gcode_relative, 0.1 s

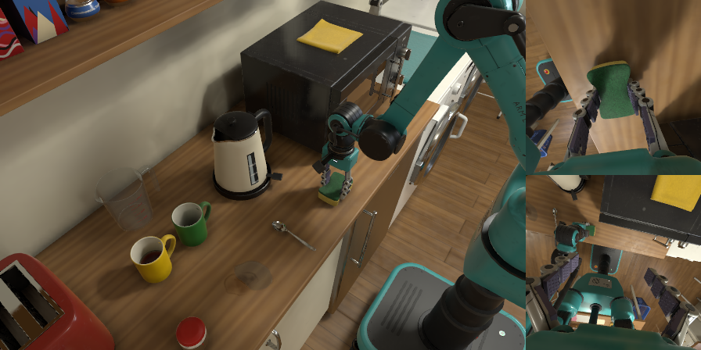R 496 -17 485, 0 0 -100, 0 -100 0, 116. L 478 153 22, 0 -1 -100, 100 0 0, 46. Camera 180 809 846, 45 -51 -74, -78 -62 -4

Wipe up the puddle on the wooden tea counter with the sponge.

T2 G91 G1 X0.1 Y2.2 Z10.0 A0.0 B0.0 C0.0 S41.8
